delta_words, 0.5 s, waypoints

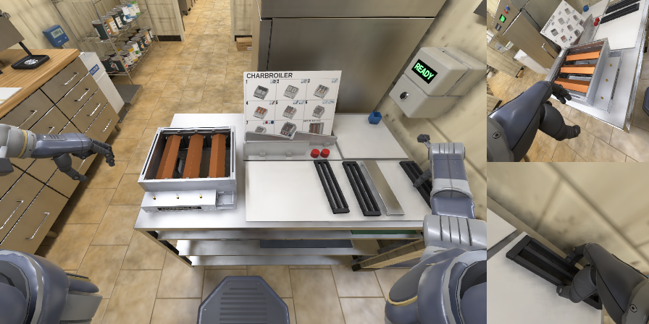R 709 621 372, 0 100 0, 100 0 3, 49, tips 15 15 124, 23 80 125, 6 80 125, -10 40 60, -21 40 54. L -402 408 294, 1 100 -1, -65 0 -76, 56, tips 15 -11 125, 24 -82 125, 6 -82 125, -10 -40 66, -21 -39 60. Base. Head 0 52. Camera 647, 0 79 61, 100 0 0

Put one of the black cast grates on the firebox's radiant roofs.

R left 21 up 22 away 3 ccw 4 close 15t505546483i498474494m499474492r500502496l500501498 L right 1 close 1t500500500i500501500m500500500r500500500l500500500 B500500500
